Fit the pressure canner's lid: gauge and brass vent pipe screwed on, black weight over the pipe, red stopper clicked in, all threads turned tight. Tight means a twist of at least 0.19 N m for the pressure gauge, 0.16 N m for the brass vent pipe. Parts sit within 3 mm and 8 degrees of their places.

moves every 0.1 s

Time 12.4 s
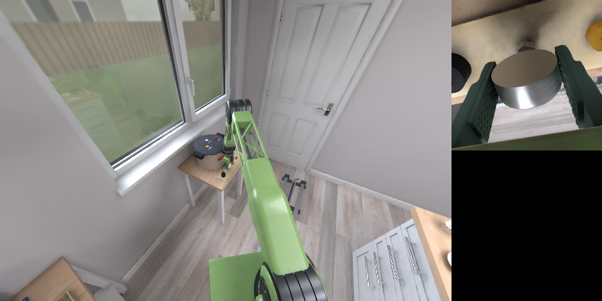C540 R505749489500600500550500587055e515585434 E492541

R500500500500500500490
R500500500500500500490
R500500500500500500490
R500495500
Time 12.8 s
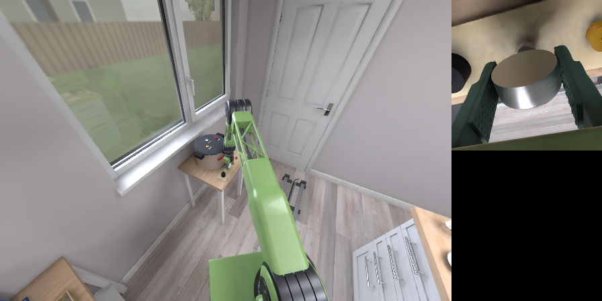C540 R505749489500600500550500587054e515585434 E492541

R500485500
R500471500
R500459500
R500451500
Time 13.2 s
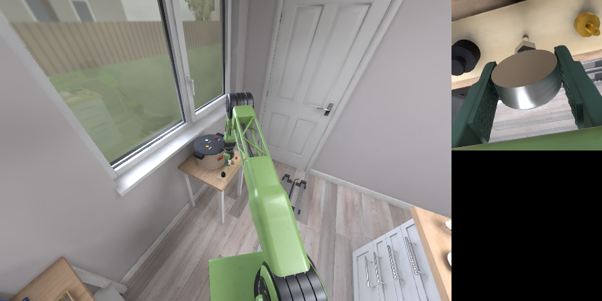C540 R505735489500600501550500587054e516575431 E492541

R500446500
R499444500
R498444501
R495445504
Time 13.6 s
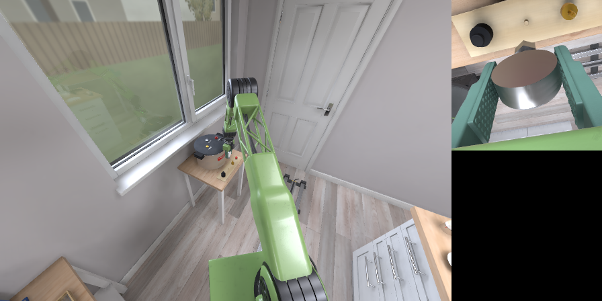C540 R505711489500600501550500587054e517557424 E492541

R490446508
R482451514
R474457521
R466467527
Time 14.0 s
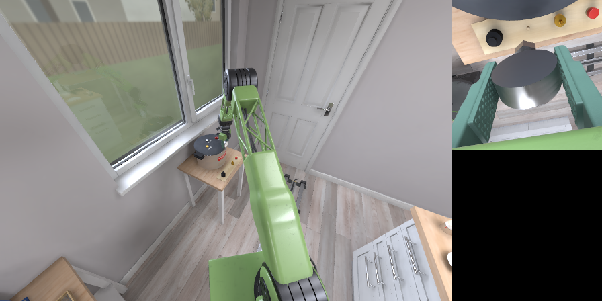C540 R496691496500600500550500587054e514546417 E492541

R461476530
R458486533500501500500
R456494534
R456498535
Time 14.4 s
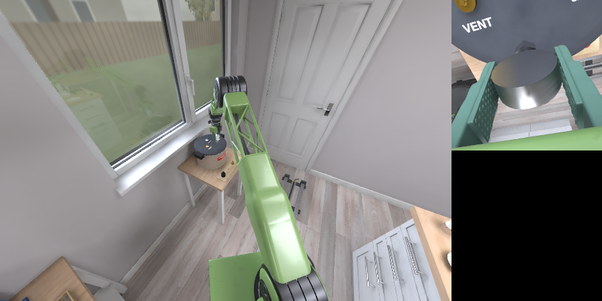C540 R477686510500600499551500586054e504554419 E492541

R456500534
R458500533
R461501530
R468500524
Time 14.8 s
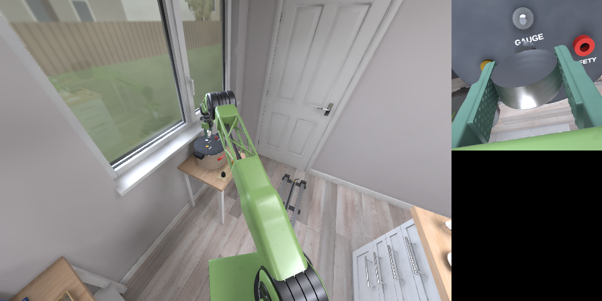C540 R460686523500600500551500586054e494571424 E492541

R478500518
R487500511
hold
hold
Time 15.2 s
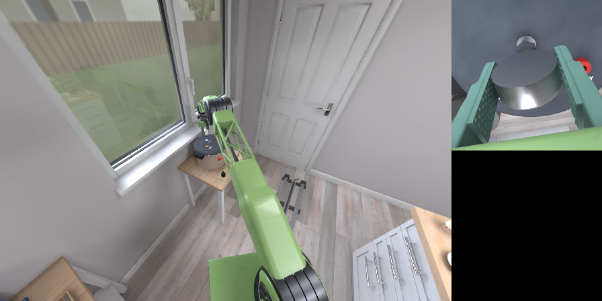C540 R455686527500600500551500586054e490580426 E492541

hold
hold
R502506498
R503511496
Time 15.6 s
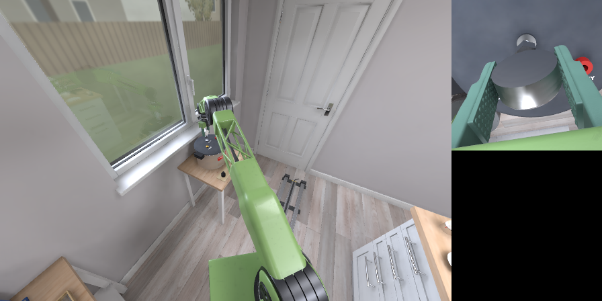C540 R456688527500600500551500586054e490580426 E492541

R503513498
R501512499
R501511499
R500510499
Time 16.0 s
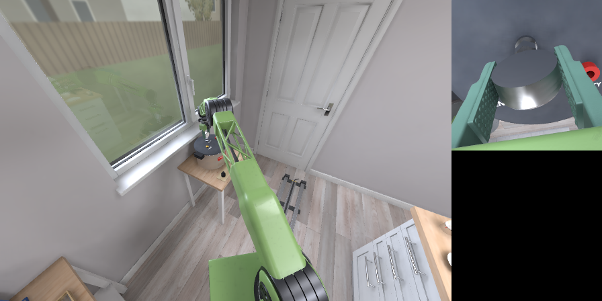C540 R456693526500600500551500586054e491581427 E492541

R500506500
hold
hold
R500502500500508500500
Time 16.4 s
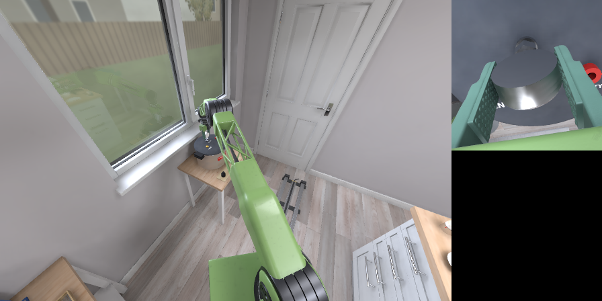C540 R456693526500600500552500585054e490582427 E492541

R500502501500518500500
R500502501500529500500
R500502501500537500500
R500502501500540500500
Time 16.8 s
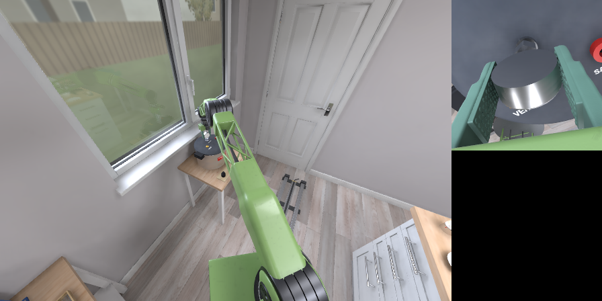C540 R456693526500600500584500554054e490582427 E492541

R500502501500541500500
R500502501500541500500
R500502501500541500500
R500502501500541500500
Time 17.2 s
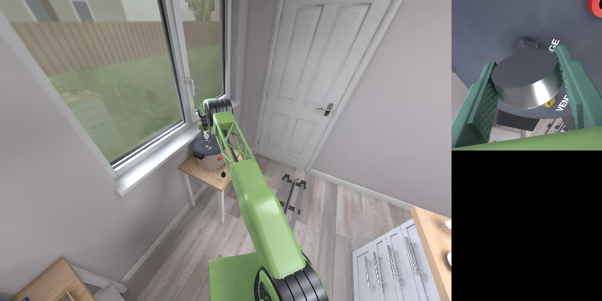C540 R456693526500600500600500497054e490582427 E492541

R500502501500542500500
R500502501500542500500
R500502501500541500500
R500502501500541500500
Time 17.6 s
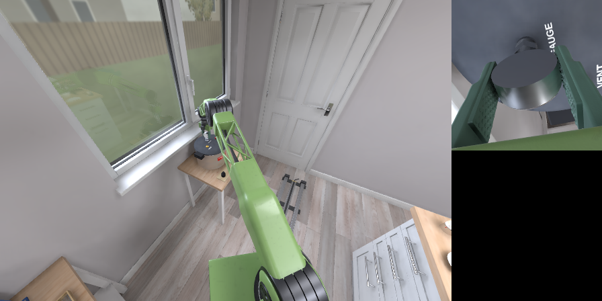C540 R456693526500600500580500440054e490582427 E492541

R500502501500541500500
R500502501500542500500
R500502501500542500500
R500502501500541500500
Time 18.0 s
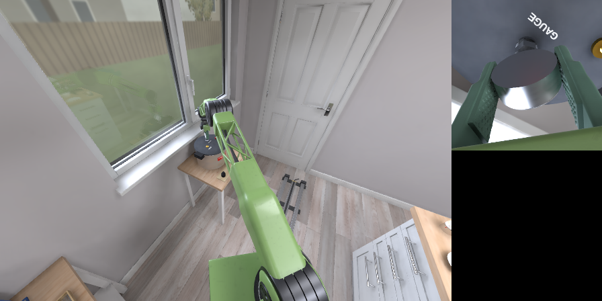C540 R456693526500600500531500405054e490582427 E492541

R500501501500541500500
R500501501500541500500
R500501501500541500500
R500501501500542500500
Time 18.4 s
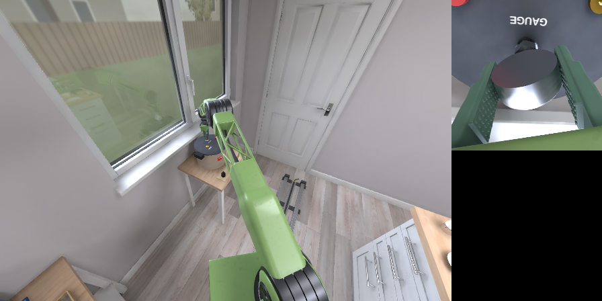C540 R456693526500600500472500404054e490582427 E492541

R500501501500542500500
R500501501500541500500
R500501501500540500500
R500501501500533500500
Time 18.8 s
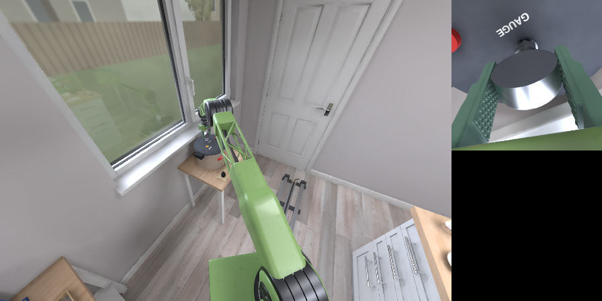C540 R456693526500600500423500436054e490582427 E492541

R500501501500523500500
R500501501500512500500
hold
R500501501500501500500
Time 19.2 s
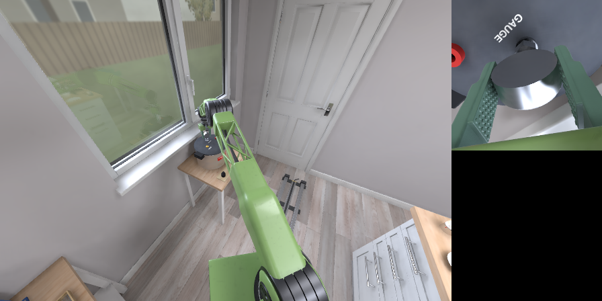C540 R456693526500600500414500448054e490582427 E492541

hold
R500501501500500500512
hold
hold
hold
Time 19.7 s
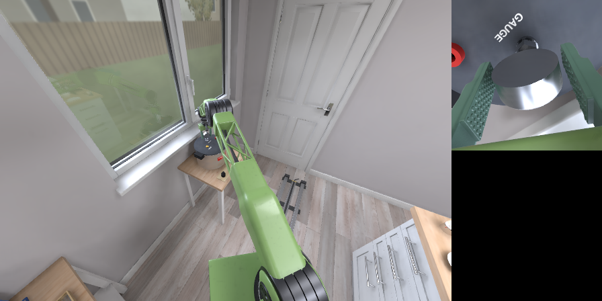C540 R456694526500600500414500448066e490583427 E492541

R500500499500499500500
R500500499500492500500
R500500500500484500500
R500500500500473500500
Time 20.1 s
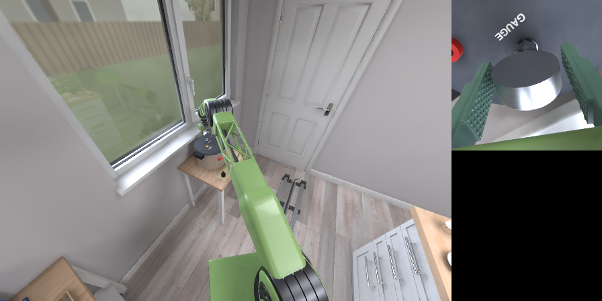C540 R456694526500600500421500439066e490582427 E492541

R500501500500465500500
R500500500500461500500
R500500500500461500500
R500500500500461500500
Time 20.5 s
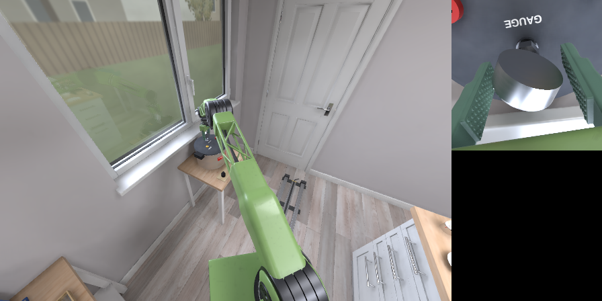C540 R456694526500600500465500406066e490582427 E492541

R500500500500461500500
R500500500500461500500
R500500500500460500500
R500500500500460500500
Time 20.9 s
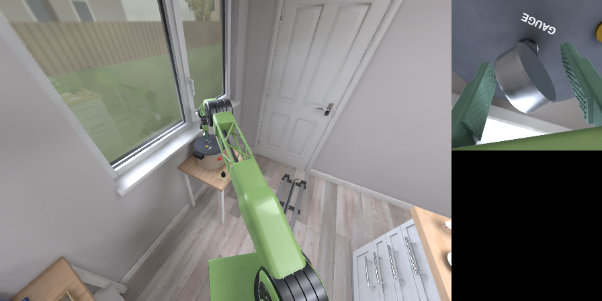C540 R456694526500600500523500403066e490582427 E492541

R500500500500461500500
R500500500500461500500
R500500500500461500500
R500500500500461500500
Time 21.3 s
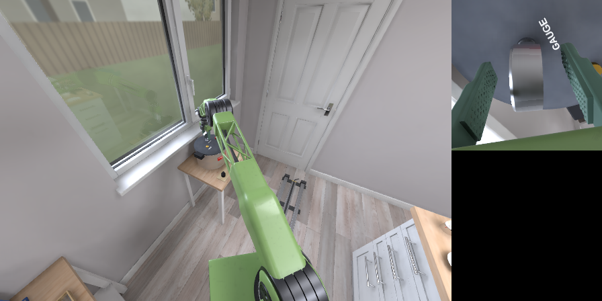C540 R456694526500600500573500432066e490582427 E492541

R500500500500461500500
R500500500500461500500
R500500500500460500500
R500500500500460500500
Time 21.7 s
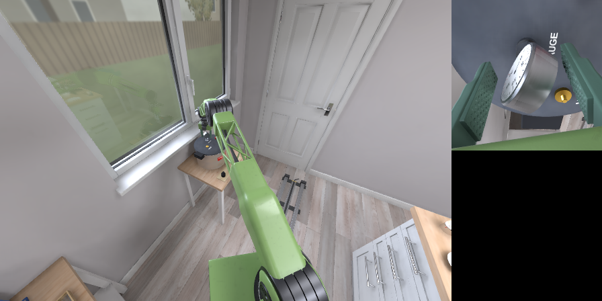C540 R456694526500600500599500484066e490582427 E492541

R500500500500461500500
R500500500500461500500
R500500500500461500500
R500500500500461500500
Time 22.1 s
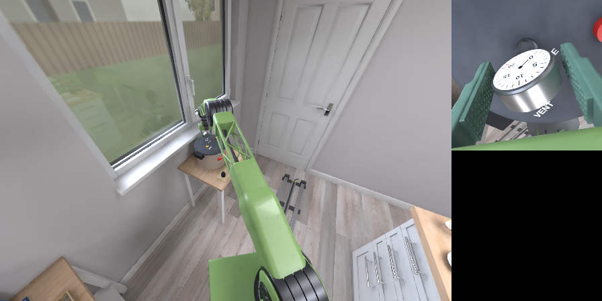C540 R456694526500600500591500542066e490582427 E492541

R500500500500461500500
R500500500500460500500
R500500500500460500500
R500500500500461500500
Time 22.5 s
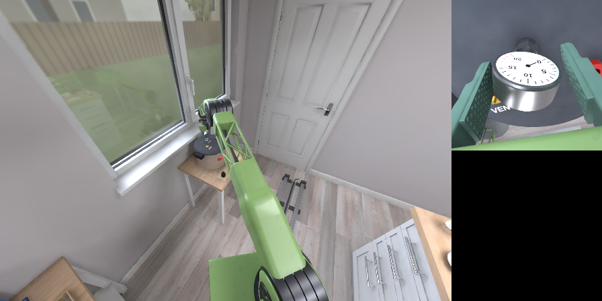C540 R456694526500600500552500585066e490582427 E492541

R500501500500461500500
R500500500500461500500
R500500500500461500500
R500500500500461500500
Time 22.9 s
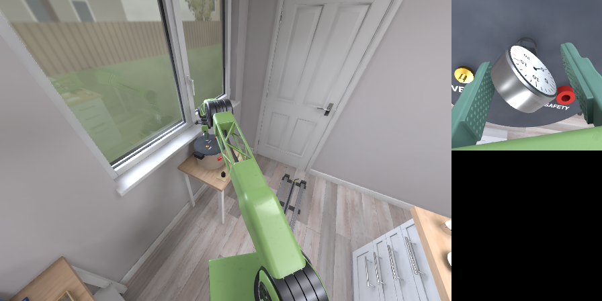C540 R456694526500600500496500600066e490583427 E492541

R500500500500462500478
R500500500500469500500
R500499500500478500500
R500499500500488500500
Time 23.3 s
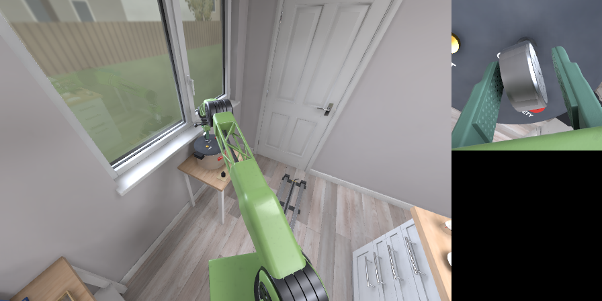C540 R456694526500600500452500588044e490583427 E492541

hold
hold
hold
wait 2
R500500500500500500460
